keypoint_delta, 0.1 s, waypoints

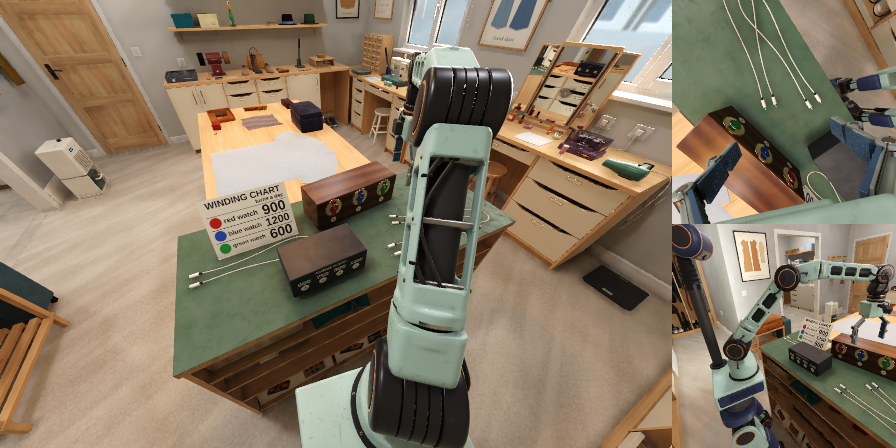R 214 390 640, 1 100 -1, 7 -1 -100, 138. Camera 1557, 0 70 71, 100 0 0

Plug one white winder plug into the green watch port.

R502502501494498502499501503
